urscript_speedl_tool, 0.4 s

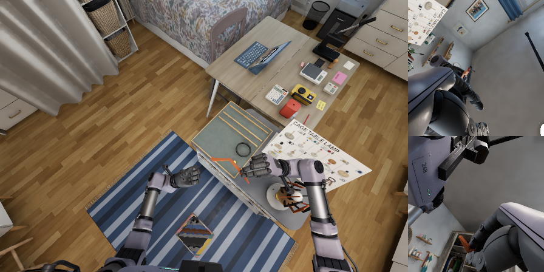R 144 554 71, -96 23 -15, -25 -96 14, 0, tips 15 39 124, 21 54 125, 5 53 125, -12 43 55, -28 40 51. L -51 591 86, 15 -98 -10, -93 -10 -35, 9, tips 15 -29 124, 22 -63 126, 5 -43 74, -11 -40 66, -27 -38 59. Base. Head 5 69. Camera 1006, 0 93 36, 100 0 0

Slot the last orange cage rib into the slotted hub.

speedl(in_tool([-0.011, -0.132, -0.189, 0.32, -0.08, 0.32]), a=5) # right
rq_move(255) # right
set_thumb([0.000, 0.000, 0.000]) # right
set_index([0.000, 0.000, 0.000]) # right
set_middle([0.000, 0.000, 0.000]) # right
set_ring([0.000, 0.000, 0.000]) # right
set_little([0.000, 0.000, 0.000]) # right
speedl(in_tool([0.000, 0.000, 0.000, 0.00, 0.00, 0.00]), a=5) # left
rq_move(232) # left
set_thumb([0.000, 0.000, 0.000]) # left
set_index([0.000, 0.000, 0.000]) # left
set_middle([0.000, 0.000, 0.000]) # left
set_ring([0.000, 0.000, 0.000]) # left
set_little([0.000, 0.000, 0.000]) # left
set_base([0.000, 0.000, 0.000])
set_head([0.00, 0.00])
